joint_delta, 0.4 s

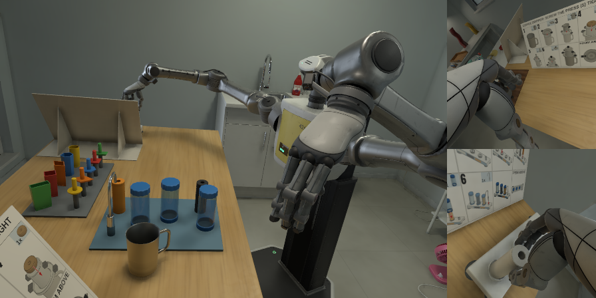R joints 59 92 -54 69 102 -58 -7, 633 -720 141, -1 1 -100, 100 -2 -1, 43, tips 14 20 134, 26 78 136, 7 79 135, -11 46 61. L joints 85 93 -52 93 81 -91 44, 608 567 366, 0 0 -100, -91 -42 0, 104, tips 9 10 133, 25 -112 135, 6 -113 135, -11 -113 131. Torso joints 625. Base. Camera 908 854 601, -44 -81 -39, -89 44 10

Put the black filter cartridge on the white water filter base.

R588505533503471386521512t500496500i500508500m500507500r500498509 B500500500
